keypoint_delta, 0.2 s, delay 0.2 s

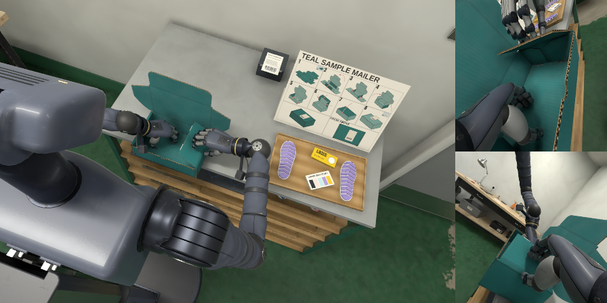R -5 929 486, -49 85 18, -80 -52 29, 35, tips 15 22 124, 21 72 125, 3 73 125, -12 72 122, -28 74 109. L -146 1019 551, 1 100 1, -91 1 -41, 54, tips 14 -10 124, 21 -80 125, 4 -79 125, -13 -81 122, -27 -82 109. Base. Camera 1856, 8 88 46, 100 -10 0

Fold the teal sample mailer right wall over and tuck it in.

R479512511540512483525524489t500500500i500500500m501500500r500500500l500500500 L497515499512499506485500493t501491500i500502500m500500500r500500500 B500500500
